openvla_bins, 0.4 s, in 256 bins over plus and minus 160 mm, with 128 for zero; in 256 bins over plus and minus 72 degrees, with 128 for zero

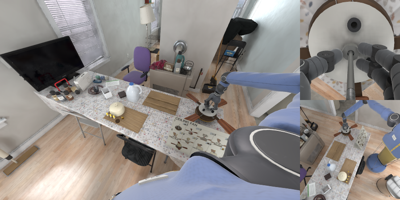R 608 76 1047, 1 70 71, -30 -68 67, 23, tips 0 -24 176, 15 22 178, -15 22 178. Base. Head -23 46. Camera 1699, -1 -69 -72

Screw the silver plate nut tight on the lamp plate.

129 128 129 128 77 76 40 128 128 128 128 128 128 128 128 128 128 128 128 128 128
